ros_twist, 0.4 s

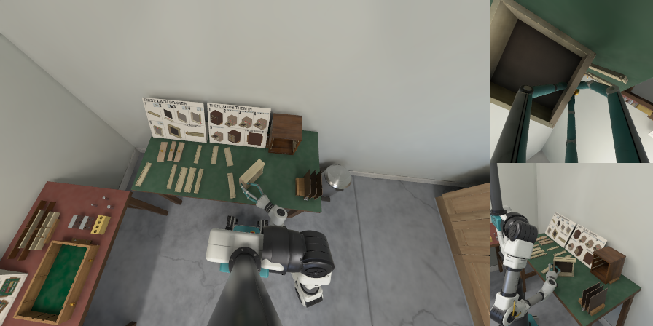R 355 54 81, 60 78 -17, -80 61 0, 17, tips 0 -16 200, 13 7 200, -11 7 200. Base. Camera 31 1 1181, 40 5 -92, 12 -99 0

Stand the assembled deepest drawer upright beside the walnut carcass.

twist: {linear: {x: 0.000, y: 0.000, z: 0.000}, angular: {x: 0.00, y: 0.00, z: 0.00}}
gripper: {position: 0.010}
thumb: {thumb_x: 0.000, thumb_y: 0.058, thumb_z: -0.024}
index: {index_x: -0.073, index_y: -0.041, index_z: -0.034}
middle: {middle_x: 0.074, middle_y: -0.042, middle_z: -0.038}
cmd_vel: {linear: {x: 0.000, y: 0.000}, angular: {z: 0.000}}
